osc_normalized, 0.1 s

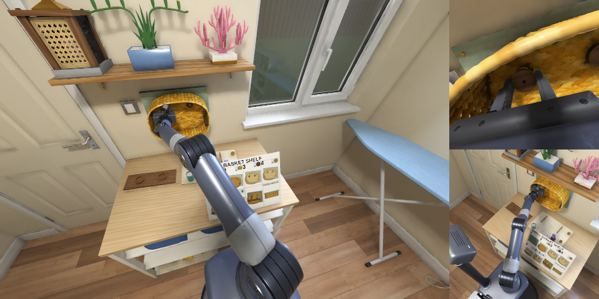R 877 267 393, 100 0 1, 0 -100 0, 41. Base. Head -14 43. Camera 23 134 810, 71 -18 -68, -25 -97 0

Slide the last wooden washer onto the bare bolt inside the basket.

[0.000, 0.000, 0.000, 0.000, 0.000, 0.000, 0.43, 0.000, 0.000, 0.000, 0.000, 0.000]
